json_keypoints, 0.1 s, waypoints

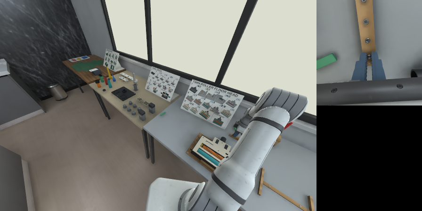R 533 -370 33, 0 0 -100, -82 57 -1, 8. Base. Camera 7 160 735, 74 9 -66, 12 -99 0
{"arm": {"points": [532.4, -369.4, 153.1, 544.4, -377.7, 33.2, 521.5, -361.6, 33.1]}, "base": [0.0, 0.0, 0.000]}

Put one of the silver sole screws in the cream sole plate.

{"arm": {"points": [531.8, -367.7, 169.9, 542.3, -375.1, 49.9, 521.5, -360.6, 49.9]}, "base": [0.7, 0.0, 0.000]}
